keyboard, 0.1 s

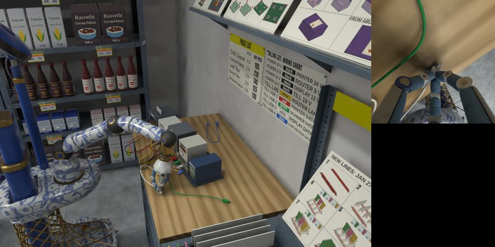R -140 912 1098, -21 97 -15, -77 -26 -58, 4, tips 0 -7 148, 8 9 148, -7 9 148. Base. Camera 1790, -1 46 89, 100 2 0

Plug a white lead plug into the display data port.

> f1 i2 l3 x4 thumb 0 -2 0 index -1 -1 0 middle 0 -2 -1
